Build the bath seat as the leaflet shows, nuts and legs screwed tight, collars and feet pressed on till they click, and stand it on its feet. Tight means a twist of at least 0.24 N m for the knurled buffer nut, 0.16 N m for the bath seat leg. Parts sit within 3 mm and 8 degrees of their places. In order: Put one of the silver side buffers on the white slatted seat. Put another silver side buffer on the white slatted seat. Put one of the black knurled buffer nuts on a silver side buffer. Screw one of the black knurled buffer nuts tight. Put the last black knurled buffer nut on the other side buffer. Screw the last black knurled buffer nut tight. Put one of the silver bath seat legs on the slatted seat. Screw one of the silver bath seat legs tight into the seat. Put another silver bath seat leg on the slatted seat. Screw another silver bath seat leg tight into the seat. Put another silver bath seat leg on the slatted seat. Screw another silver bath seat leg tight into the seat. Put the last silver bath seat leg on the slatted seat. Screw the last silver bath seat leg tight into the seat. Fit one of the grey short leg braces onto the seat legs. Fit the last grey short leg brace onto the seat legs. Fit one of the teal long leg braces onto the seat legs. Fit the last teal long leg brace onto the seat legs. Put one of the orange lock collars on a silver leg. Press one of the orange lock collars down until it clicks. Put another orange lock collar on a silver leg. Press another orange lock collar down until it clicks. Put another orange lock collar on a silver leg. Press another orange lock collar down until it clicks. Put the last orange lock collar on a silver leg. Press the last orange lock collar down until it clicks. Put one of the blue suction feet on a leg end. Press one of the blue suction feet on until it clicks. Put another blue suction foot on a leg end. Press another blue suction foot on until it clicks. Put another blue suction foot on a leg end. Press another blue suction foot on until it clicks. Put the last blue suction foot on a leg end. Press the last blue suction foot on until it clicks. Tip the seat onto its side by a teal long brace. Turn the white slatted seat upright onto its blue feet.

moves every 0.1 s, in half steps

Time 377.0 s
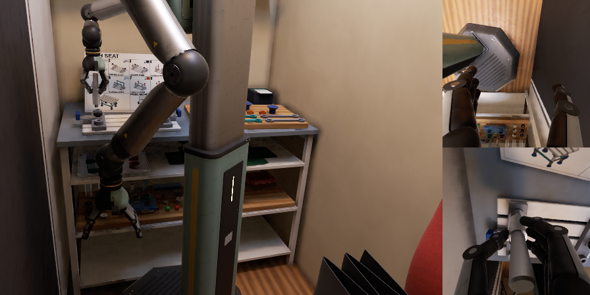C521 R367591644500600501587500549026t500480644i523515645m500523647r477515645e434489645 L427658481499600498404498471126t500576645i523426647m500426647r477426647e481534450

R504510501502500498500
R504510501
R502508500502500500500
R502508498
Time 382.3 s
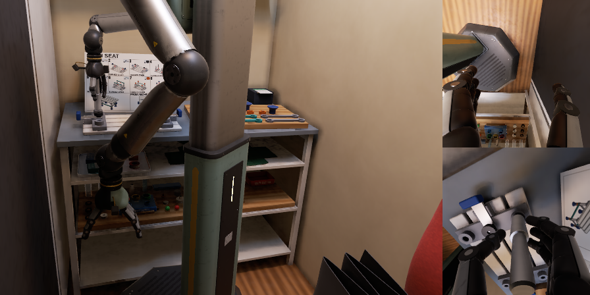C521 R368596643500600500497500600042t500472645i523526646m500532647r477525646e439512638 L427658481499600498404498471126t500576645i523426647m500426647r477426647e481534450

Rm500497500
R502498500500492500500m500496500
R502498500500452500500t500499500i500501500
R504496499500410500500r500501500
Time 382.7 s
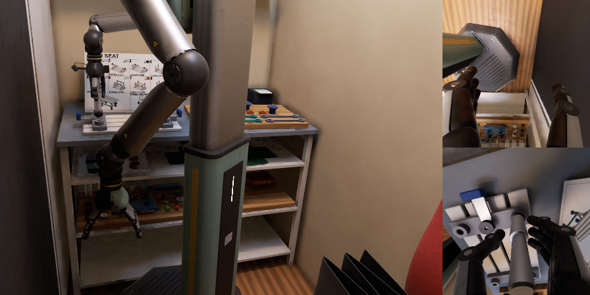C521 R368597643500600500473500596040t500471645i523527646m500528647r477527646e438512638 L427658481499600498404498471126t500576645i523426647m500426647r477426647e481534450

R504496501498388500500e497470519
R502496502498384500500e492448526
R503496504500386500500e493450521
R504498501500386500500
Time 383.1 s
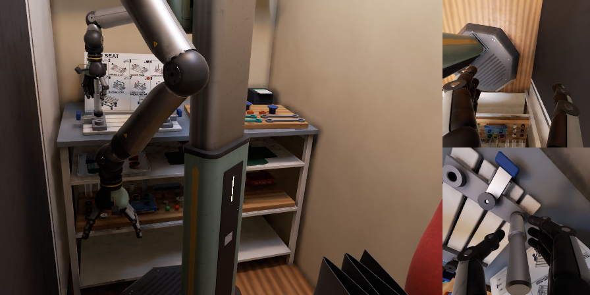C521 R368596644500600500408500540040t500471645i523528646m500528647r477528646e438503643 L427658481499600498404498471126t500576645i523426647m500426647r477426647e481534450

R505498503500386500500
R503498504498386500500
R500498502498382498500
R500498500500386498500
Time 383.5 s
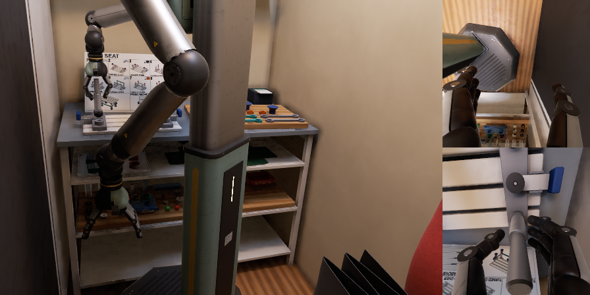C521 R368596645500600499410500456040t500471645i523528646m500528647r477528646e437499644 L428658481499600498404498471126t500576645i523426647m500426647r477426647e481534450

R498496500500386500500e488476500
R500498500500384500500
R498498500500386500500
R498498500500384500500
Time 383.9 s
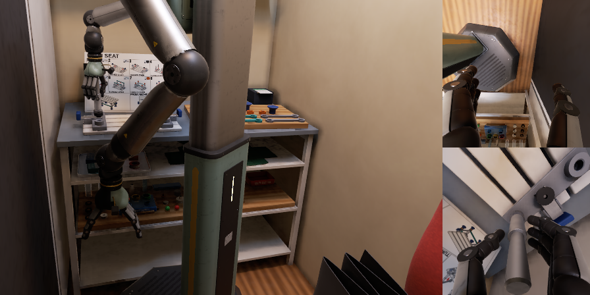C521 R368597645500600500476500403040t500471645i523528646m500528647r477528646e435494644 L427658481499600498404498471126t500576645i523426647m500426647r477426647e481534450

R498496500500386500500
R498496498500384500500e490470498
R498498498500386500500
R500498498500388500500
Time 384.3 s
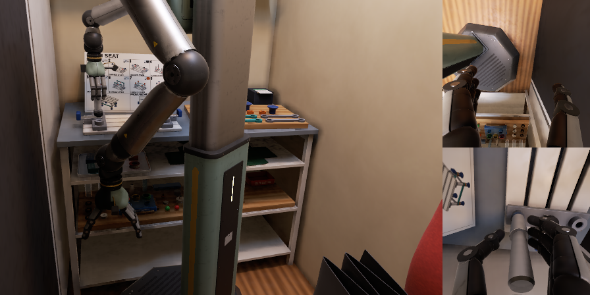C521 R367596645500600500558500419040t500471645i523528646m500528647r477528646e432489644 L427658481499600498404498471126t500576645i523426647m500426647r477426647e481534450

R499498496500388500500
R499498496500384500500
R499498496500386500500
R499496496500384500500
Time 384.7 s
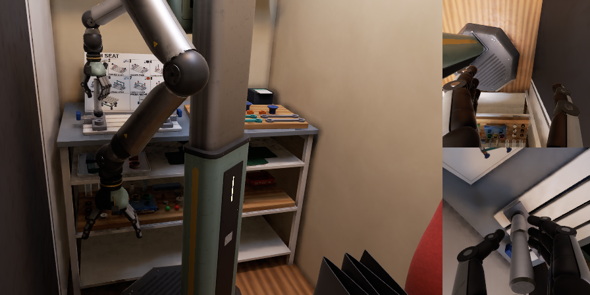C521 R367596644500600500600500493040t500471645i523528646m500528647r477528646e430483643 L427658481499600498404498471126t500576645i523426647m500426647r477426647e481534450

R502496498500386500500
R504498497500388500500e491484495
R503498495500384500500e493492497
R504498497500386500500e496496499
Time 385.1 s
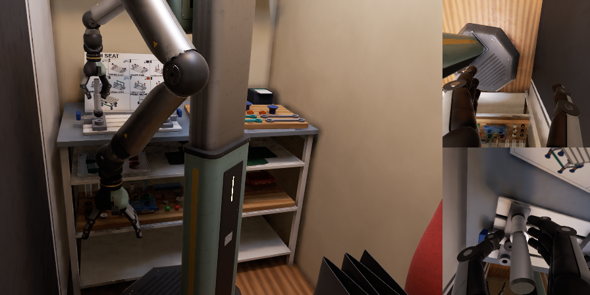C521 R367596644500600500569500572040t500471645i523528646m500528647r477528646e428479642 L427658481499600498404498471126t500576645i523426647m500426647r477426647e481534450

R504498497500388500500e500500500
R504500497500392500500
R504498497500428500500
R502496498500470500500
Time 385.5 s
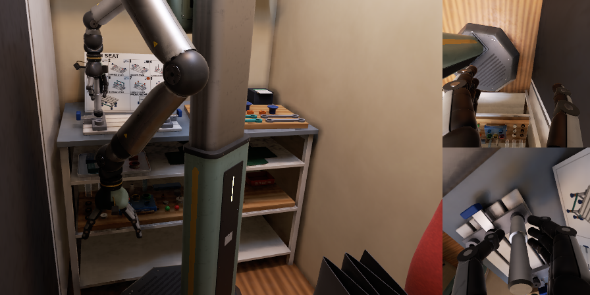C521 R368596643500600500513500599040t500471645i523528646m500528647r477528646e427477641 L427658481499600498404498471126t500576645i523426647m500426647r477426647e481534450

R502498500
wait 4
R502498500
hold
hold
R506498499
